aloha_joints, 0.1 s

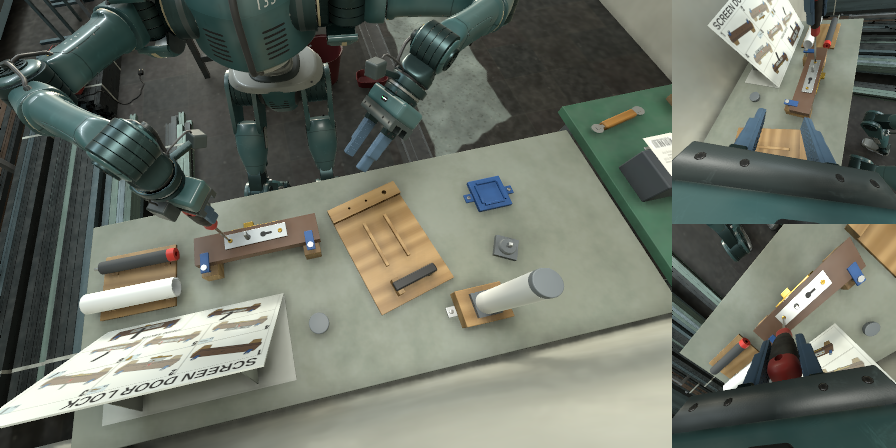R joints 101 20 -85 75 -80 102 -103, 514 -80 229, -4 1 -100, 35 94 0, 33. L joints 96 82 -78 125 -73 53 -38, 435 221 270, 49 -60 -63, -87 -31 -38, 50. Torso joints 322. Base. Camera 765 180 740, -39 -1 -92, 5 100 -3
[1.667, 1.437, -1.368, 2.179, -1.270, 0.926, -0.660, 0.45, 1.758, 0.347, -1.476, 1.306, -1.401, 1.782, -1.795, 0.30, 0.322, 0.000, 0.000, 0.000]

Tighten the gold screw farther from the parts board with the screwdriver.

[1.668, 1.435, -1.368, 2.178, -1.269, 0.927, -0.659, 0.45, 1.761, 0.356, -1.491, 1.324, -1.400, 1.756, -1.392, 0.00, 0.322, 0.000, 0.000, 0.000]
